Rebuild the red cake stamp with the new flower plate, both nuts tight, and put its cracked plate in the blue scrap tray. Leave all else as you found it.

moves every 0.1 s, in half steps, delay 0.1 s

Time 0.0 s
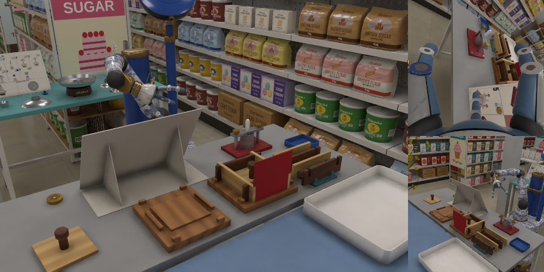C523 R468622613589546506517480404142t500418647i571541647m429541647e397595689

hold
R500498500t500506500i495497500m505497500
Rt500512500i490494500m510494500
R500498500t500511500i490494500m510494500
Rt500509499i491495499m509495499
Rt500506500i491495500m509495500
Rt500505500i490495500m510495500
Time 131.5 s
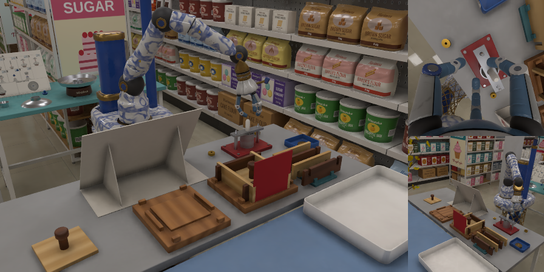C523 R552634624528596496478502402043t500470646i526515646m474515646e461538628

R519528545470400501500t500503499i497499499m503499499
R519532543472400507500t500506499i493496498m507496498
R519534541476402513500t500501500i498499500m501499500
R519536541479404519500t500497501i502501501m498501501
R519538541483406522500t500496501e559560476
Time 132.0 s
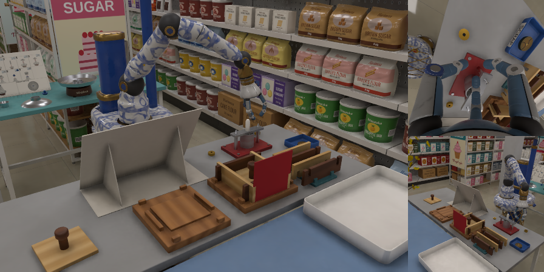C523 R557643636522598497566483427037t500473646i522513646m477513646e471547625

R521540541487406524500
R521542539491406524500
R517548534497416520500
R513554528500430516500
R508548516500458510500
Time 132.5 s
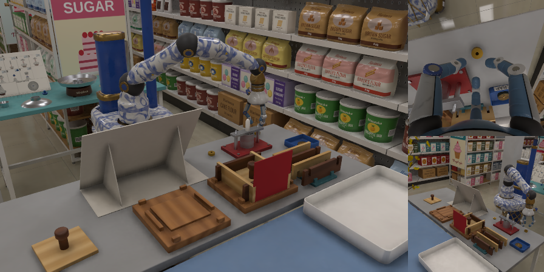C523 R562657646501600500600499504041t500471646i525514646m475514646e487566623

R504536506500484504500
R500518500
hold
hold
hold
R500500500
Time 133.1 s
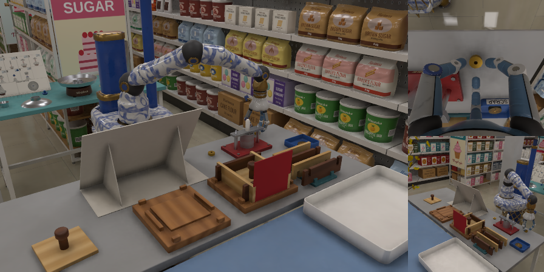C523 R562661646500600500600500507041t500471646i525514646m475514646e489569623

hold
R498502500
R496508504
R496518506t500502500i498499500m502499500
R498524504i497499499m502499499
R500524502t500505499i493496498m507496498
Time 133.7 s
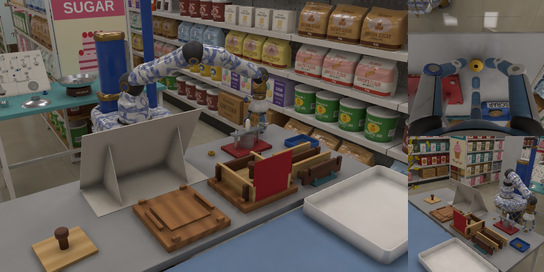C523 R561665647500600500600500507039t500472646i523514646m476514646e490570623

R500514500t500499500i501500500m499500500
R500504500500500498500t500503499i497498499m503498499
Rt500500501i502501501m499501501
Rt500502500i498499500m502499500
Ri501500501m499501501
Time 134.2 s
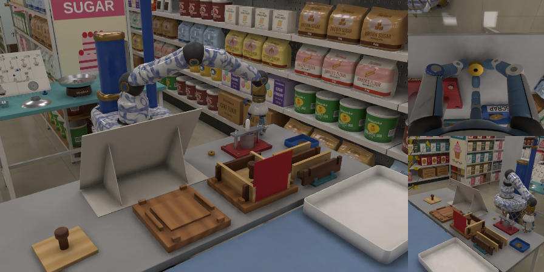C523 R562667647501600500600499507033t500475646i521512646m479512646e490571623

Rt500504500i497499501m502499501
Ri497499501m503499501
Rt500504500i496498500m503498500
Rt500504500i496497500m504497500
Rt500499500i496497500m504497500
Rt500501499i498498499m502499499
Rt500506497i493496496m507496496
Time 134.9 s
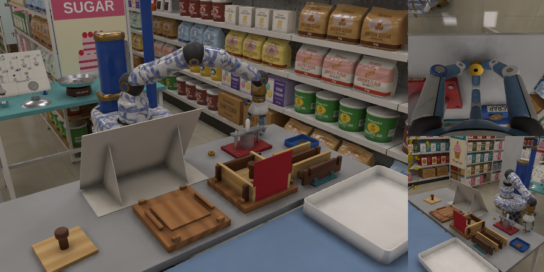C523 R562666647501600500600499507026t500478647i518510647m482510647e490571623

Rt500510496i489495494m510495494
Rm510495495
Rt500506498i492496497m508496497
hold
hold
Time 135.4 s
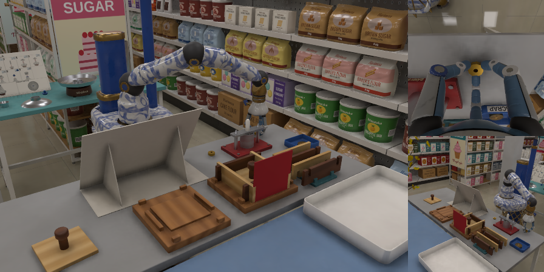C523 R561667647500600500600500507024t500480646i517510646m482510646e490571623

R500484498500498500500i492495496m508495496
R498466496500492500500
R496444490498470494500
R497432480498444490500e467466471
R493440470494420486500e463470459
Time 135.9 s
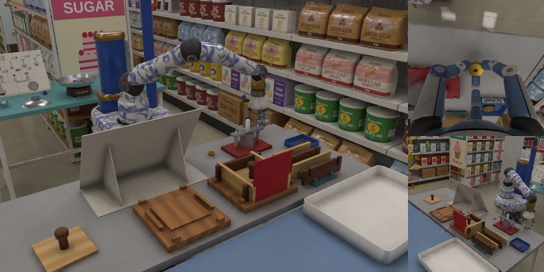C523 R561656645504600500596496529024t500480646i517509646m482510646e486565620

R493454464490404484500t500508497i490495495m510495495e459474457
R493460464486400486500i489494495m511494495e461482459
R493462464484398490500t500509496i489494494
R493460462484396494500
R493460462484394498500
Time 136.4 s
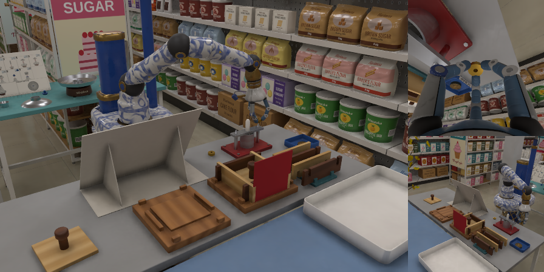C523 R560644635516599498531497595023t500480646i516509646m482510646e476561609

R493462462484396502500m512493494
R495462462484394506500
R495462462488396512500e503526476
R495462462490396514500e512532482
R497470462492398516500e516532490
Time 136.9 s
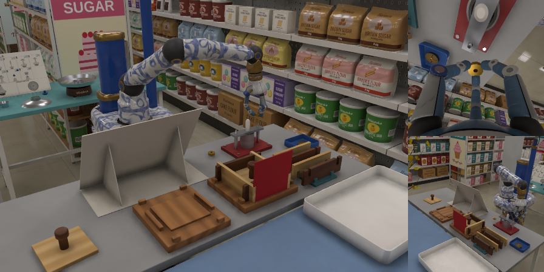C523 R558633623507600500431505572023t500480646i516509646m482510646e474565602

R497478466496404514500
R499502478498436510500
R498520490498470504500
R498518498
hold
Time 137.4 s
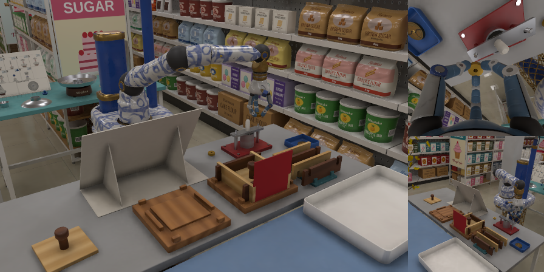C523 R557634619500600500408500539023t500480646i516509646m482510646e477571600

R500500502
Rt500507497i491496496m510494495
Rt500506498i493497497m508495496
hold
hold
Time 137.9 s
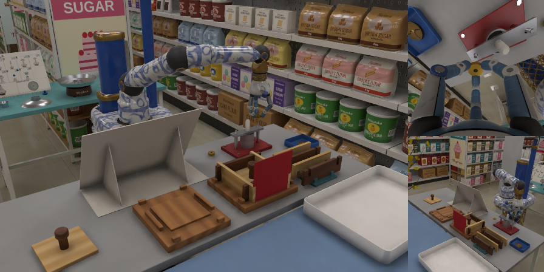C523 R557635620501600500408501539024t500480646i516510646m482510646e477571600

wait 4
R500500498
R500504498
R500506496
R500506496
R500508496
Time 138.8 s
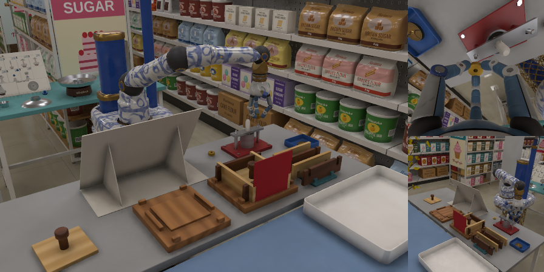C523 R557636619501600500408501539024t500480646i516510646m482510646e477571600

R500508496
R500508494
R500508494
R500510496
R500510498
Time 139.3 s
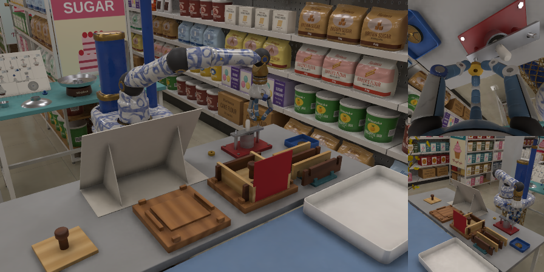C523 R557638618501600500408501539024t500480646i516510646m482510646e477572599

R500510498
R500508498
R500508498
R500508500
R500510500
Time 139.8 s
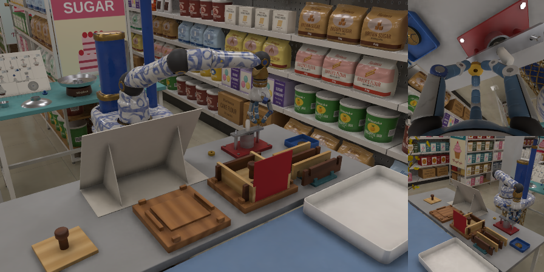C523 R558641617501600500408501539024t500480646i516510646m482510646e478573599

R500510500
R500508500
R500508500
R500510500
R500510500
